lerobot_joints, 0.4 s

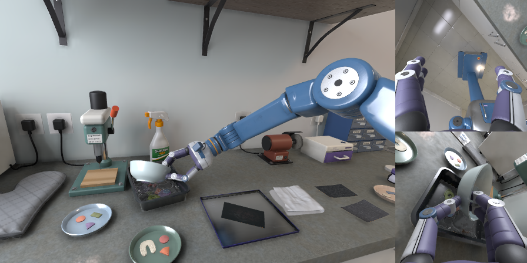R joints 124 32 68 57 -54 -72, 728 -315 79, 56 67 -49, 76 -17 63, 0, tips 0 -7 144, 12 11 146, -12 9 146. L joints 161 0 73 0 -88 90, 548 225 310, 0 0 -100, 0 -100 0, 126, tips 0 75 145, 12 -74 147, -12 -74 147. Torso joints 685. Camera 364 84 380, 53 -80 -29, -82 -56 5
{"right_j1.pos": 124.3, "right_j2.pos": 31.8, "right_j3.pos": 67.8, "right_j4.pos": 56.9, "right_j5.pos": -54.0, "right_j6.pos": -72.1, "right_grip.pos": 0, "right_thumb_x.pos": 0.0, "right_thumb_y.pos": -6.8, "right_thumb_z.pos": 143.6, "right_index_x.pos": 11.5, "right_index_y.pos": 11.0, "right_index_z.pos": 146.3, "right_middle_x.pos": -11.5, "right_middle_y.pos": 8.9, "right_middle_z.pos": 145.6, "left_j1.pos": 161.3, "left_j2.pos": 0.0, "left_j3.pos": 72.8, "left_j4.pos": 0.0, "left_j5.pos": -87.5, "left_j6.pos": 90.0, "left_grip.pos": 100, "left_thumb_x.pos": 0.0, "left_thumb_y.pos": 75.2, "left_thumb_z.pos": 145.4, "left_index_x.pos": 11.5, "left_index_y.pos": -74.1, "left_index_z.pos": 146.5, "left_middle_x.pos": -11.5, "left_middle_y.pos": -74.1, "left_middle_z.pos": 146.5, "t1.pos": 685.1}

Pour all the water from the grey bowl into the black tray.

{"right_j1.pos": 121.4, "right_j2.pos": 31.8, "right_j3.pos": 65.5, "right_j4.pos": 62.4, "right_j5.pos": -58.4, "right_j6.pos": -67.4, "right_grip.pos": 0, "right_thumb_x.pos": 0.0, "right_thumb_y.pos": 20.9, "right_thumb_z.pos": 125.7, "right_index_x.pos": 11.5, "right_index_y.pos": -12.5, "right_index_z.pos": 133.9, "right_middle_x.pos": -11.5, "right_middle_y.pos": -12.6, "right_middle_z.pos": 134.5, "left_j1.pos": 161.3, "left_j2.pos": 0.0, "left_j3.pos": 72.8, "left_j4.pos": 0.0, "left_j5.pos": -87.6, "left_j6.pos": 90.0, "left_grip.pos": 100, "left_thumb_x.pos": 0.0, "left_thumb_y.pos": 75.2, "left_thumb_z.pos": 145.4, "left_index_x.pos": 11.5, "left_index_y.pos": -74.1, "left_index_z.pos": 146.5, "left_middle_x.pos": -11.5, "left_middle_y.pos": -74.1, "left_middle_z.pos": 146.5, "t1.pos": 685.2}
